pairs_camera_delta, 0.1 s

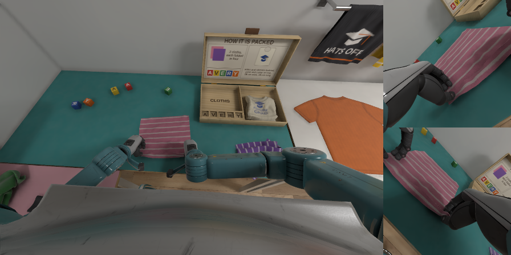R -10 123 641, -1 50 87, -8 -86 50, 0, tips 15 44 122, 21 56 124, 4 54 124. L -230 104 660, 0 47 88, -6 88 -47, 14, tips 15 -34 123, 21 -62 125, 4 -63 125. Base. Head 3 60. Camera 1419, 0 -50 -87

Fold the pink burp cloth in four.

R: position x=+0 y=+0 z=+0 thumb thumb_x=+1 thumb_y=+8 thumb_z=-3 index index_x=-1 index_y=-8 index_z=-3 middle middle_x=+0 middle_y=-2 middle_z=-1 | L: position x=-1 y=+5 z=+1 rotation rx=-0.1 ry=+0.0 rz=+0.0 grip=+11 thumb thumb_x=+1 thumb_y=+10 thumb_z=+1 index index_x=+0 index_y=-4 index_z=+0 middle middle_x=+0 middle_y=-3 middle_z=+0 | base forward=+0 left=+0 turn_left=+0.0
